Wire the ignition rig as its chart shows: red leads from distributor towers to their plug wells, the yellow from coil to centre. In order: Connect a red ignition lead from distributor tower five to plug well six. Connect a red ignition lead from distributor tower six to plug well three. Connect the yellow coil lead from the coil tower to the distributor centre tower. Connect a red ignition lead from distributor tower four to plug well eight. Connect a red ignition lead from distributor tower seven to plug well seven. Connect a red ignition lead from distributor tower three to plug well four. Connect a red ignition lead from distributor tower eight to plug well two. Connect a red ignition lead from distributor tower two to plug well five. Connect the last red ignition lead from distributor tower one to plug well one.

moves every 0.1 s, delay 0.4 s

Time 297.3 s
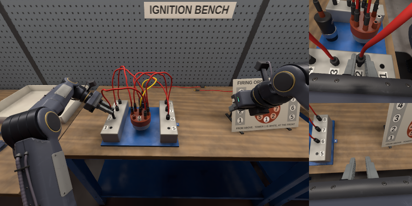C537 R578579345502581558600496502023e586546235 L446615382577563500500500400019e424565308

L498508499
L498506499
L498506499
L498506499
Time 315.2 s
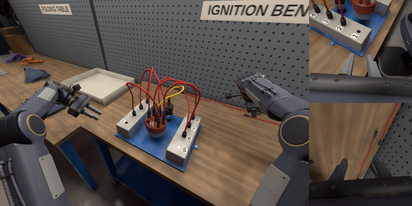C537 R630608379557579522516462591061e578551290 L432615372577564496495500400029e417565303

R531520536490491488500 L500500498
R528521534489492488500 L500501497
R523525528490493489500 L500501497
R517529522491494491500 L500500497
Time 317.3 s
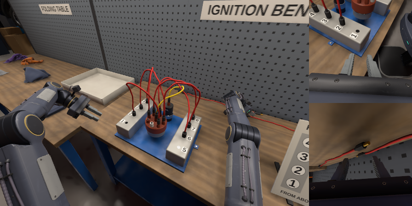C537 R658640410580558518478500598055e583598327 L432615371577564496495500400029e417564301

hold
hold
R499499498500500500460
R499499498500500500460
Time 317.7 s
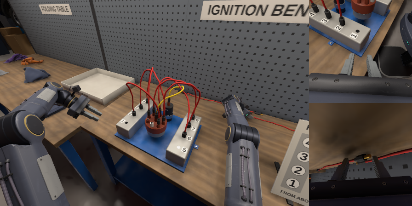C537 R658646411579558518477500597055e583599327 L432615371577564496495500400029e417564302

R500498499500500500460
hold
R500500499500500500460
R499500498500500500465
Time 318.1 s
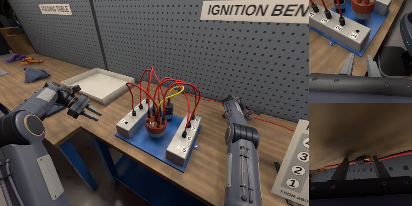C537 R658646411579558518477500597055e583599327 L432615371577564496495500400029e417564301

hold
hold
hold
hold
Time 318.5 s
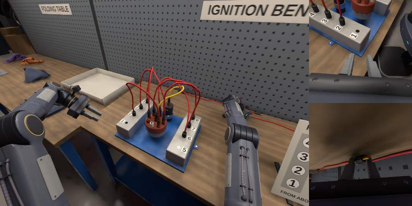C537 R658646411579558518477500597026e583599328 L432615371577564496495500400029e417564302

hold
hold
R500500499500500500514
hold
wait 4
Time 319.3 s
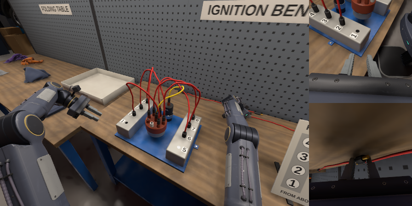C537 R658646411579558518478500597026e583599328 L432615371577564496495500400029e417564302

R501498498
R503498497
R503499496501500500460
hold
hold
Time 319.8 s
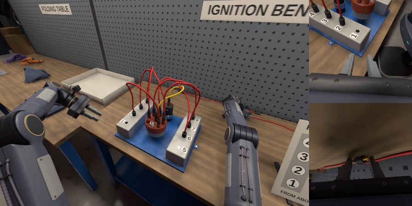C537 R658646411579558518477500597040e583600328 L432615371577564496495500400029e417564302

R500499499
hold
hold
hold
